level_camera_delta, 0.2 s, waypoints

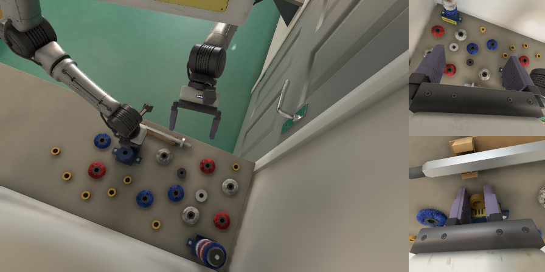R -139 828 282, 0 100 0, 94 0 -34, 24. L 47 575 233, -15 55 -82, -98 0 18, 94. Base. Camera 841, 13 93 35, 99 -13 0

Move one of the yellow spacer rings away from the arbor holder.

R500500500500500500498 B500500500
